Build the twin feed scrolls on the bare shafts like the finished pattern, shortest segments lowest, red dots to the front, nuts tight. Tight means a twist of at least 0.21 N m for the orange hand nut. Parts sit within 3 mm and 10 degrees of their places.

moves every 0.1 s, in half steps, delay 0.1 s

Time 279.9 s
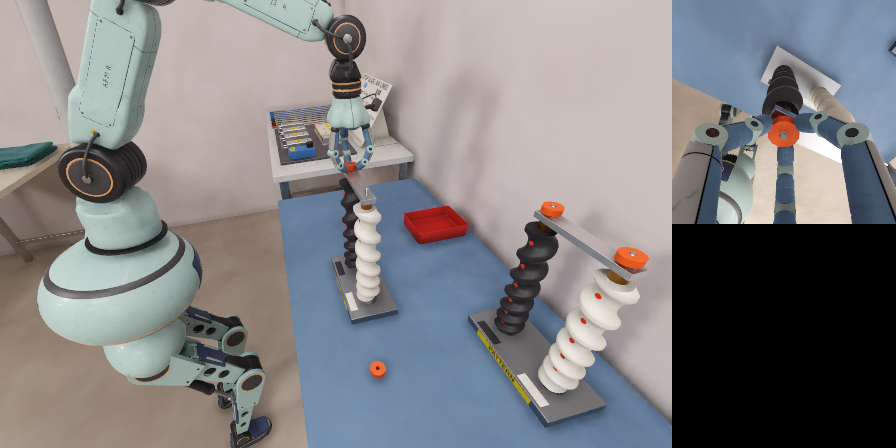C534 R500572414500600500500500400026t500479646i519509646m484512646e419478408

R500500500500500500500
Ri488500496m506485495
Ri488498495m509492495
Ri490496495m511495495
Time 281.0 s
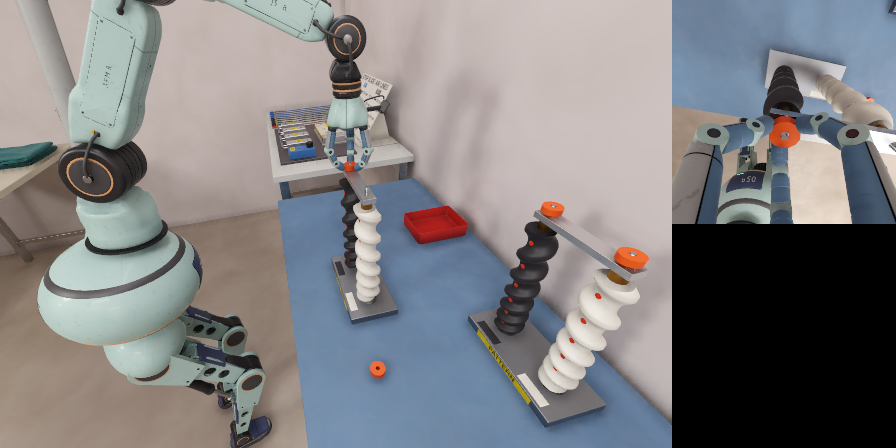C534 R500572415500600500486500401024t500481645i518510646m482506646e418478408

R499498498500526500500
R501498497500528500500
R501498497500528500500
R501500497500528500500i469488481
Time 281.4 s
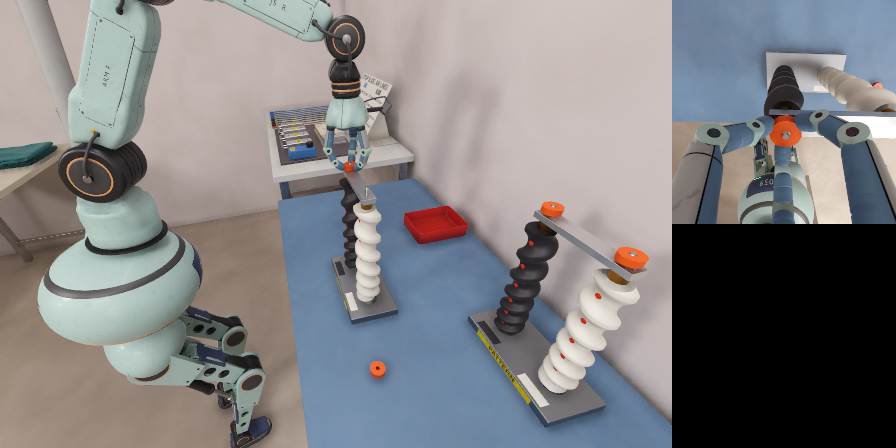C534 R500572415500600500467500406024t500481645i521508646m484509646e418478408

R502498496499528498500
R502498496499524498500i467490481m525485482
R502498496500516500500
R504498495500512500500i466491480m524484482
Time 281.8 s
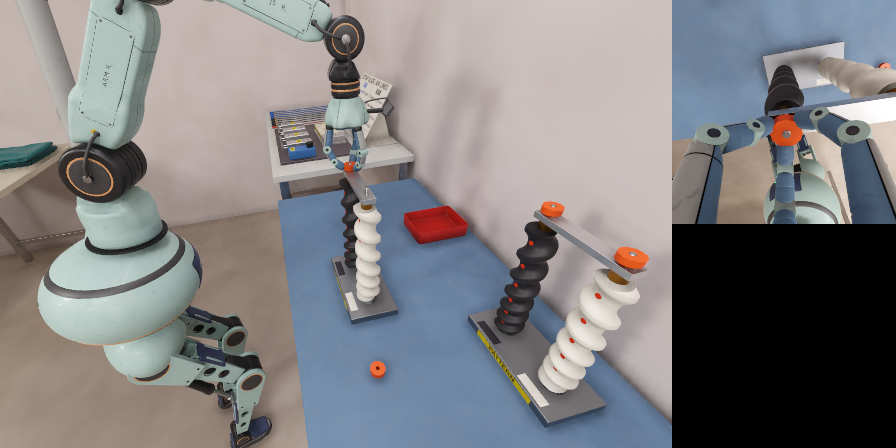C534 R500572415500600500452500412024t500481645i522507646m486510645e418478408

R504498495500512500500
R502498496500510500500i465492480m524483482
R501498495500510500500
R501498495500512500500
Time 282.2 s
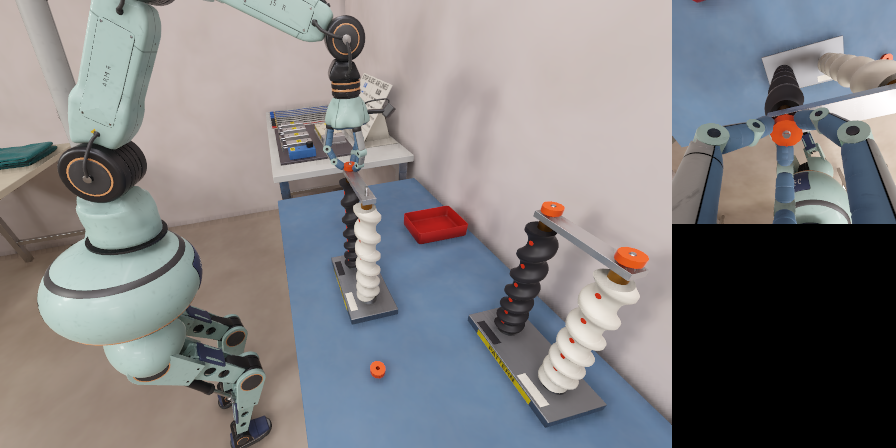C534 R500572415500600500446500416024t500481645i521507646m485510645e418478408

R501498495500512500500t501521488i465493480
R501498495500510500500
R501498495500510500500
R501498495499512498500
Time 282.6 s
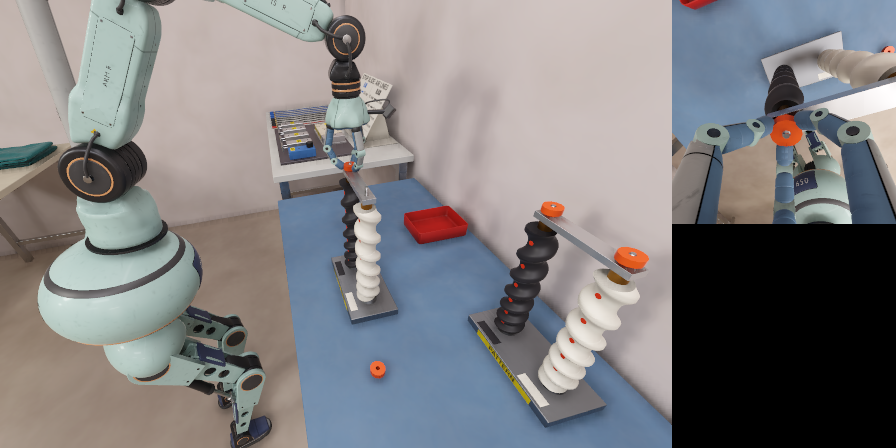C534 R500572415500600500441500419024t500481645i521508646m485509645e418478408

R501498495499512498500t501521489i464494480
R501498495500512500500
R501498495500512500500
R501498495500512500500
